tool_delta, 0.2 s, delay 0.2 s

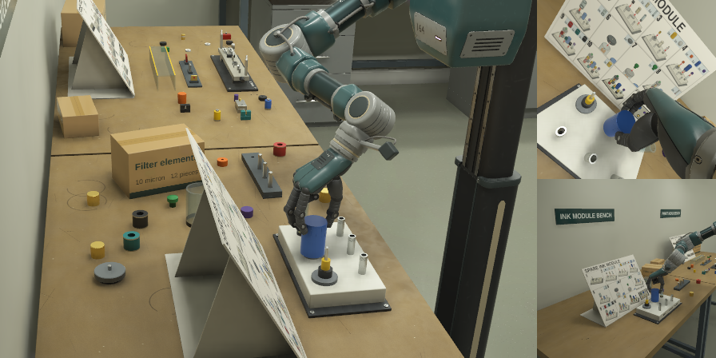R 118 699 1292, 0 100 0, -92 0 -40, 38, tips 15 21 124, 24 74 125, 6 75 126, -10 41 57, -21 41 52. Base. Camera 803, 2 43 90, 100 -5 0

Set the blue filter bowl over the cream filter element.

R500499501499499609487t500500499i500501500m500501500r500500500l500500500 B500500500
